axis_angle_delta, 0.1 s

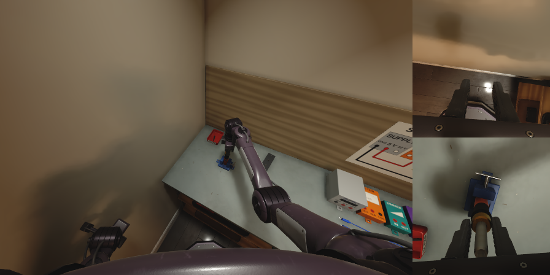R 612 -151 151, 0 1 -100, -98 20 0, 27. L 233 369 105, 18 34 -92, 89 -46 0, 30. Base. Camera 134 -2 822, 66 -3 -75, -4 -100 0

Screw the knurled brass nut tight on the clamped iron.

right position: -0.2 0.0 -0.1; rotation: 0.00 0.02 -1.00 26.5; gripper: 0.0
left position: 0.0 0.0 0.0
base: 0.0 0.0 0.0
